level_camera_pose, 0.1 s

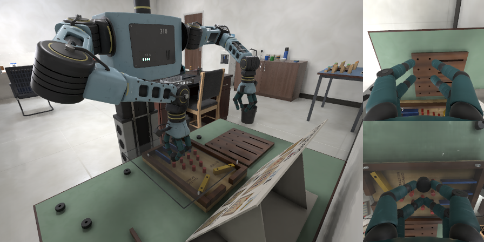R -21 375 548, 0 100 -1, -67 0 74, 21, tips 19 -18 130, 19 19 131, -19 5 126, -19 -5 126. L 320 327 880, 0 100 0, 65 0 -76, 30, tips 18 23 131, 19 -23 131, -19 -23 131, -19 23 131. Base. Camera 1256, -1 41 91, 100 2 0
R495594387500600499433500574021t500500500i500500500m500500500r500500500 L580582470500600500565500424030t500500500i500500500m500500500r500500500 B500500500

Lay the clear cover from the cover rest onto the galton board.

R507594397499600499433500574006t500520491i500468483m500484490r500516491
